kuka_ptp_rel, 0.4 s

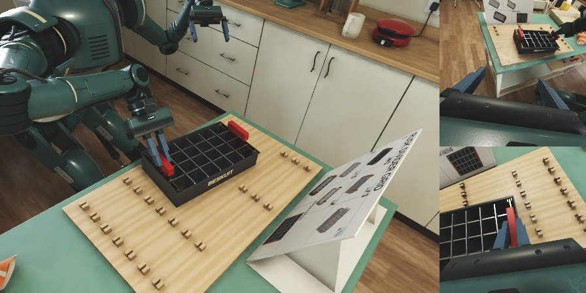R joints 108 59 -115 138 -127 94 116, 410 -283 105, 52 -37 -77, -58 -81 0, 15. L joints 18 45 24 130 -84 97 -14, 377 256 228, 46 -69 -56, -83 -55 0, 110. Torso joints 293. Base. Camera 625 -815 633, -11 77 -63, 96 24 12

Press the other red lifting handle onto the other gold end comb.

R: PTP_REL {A1 -1.63, A2 -0.25, A3 -0.81, A4 -0.62, A5 -1.94, A6 -0.82, A7 0.59}
R: GRIP(0.3)
L: PTP_REL {A1 0.24, A2 0.08, A3 -0.41, A4 -0.13, A5 -0.14, A6 -0.10, A7 0.07}
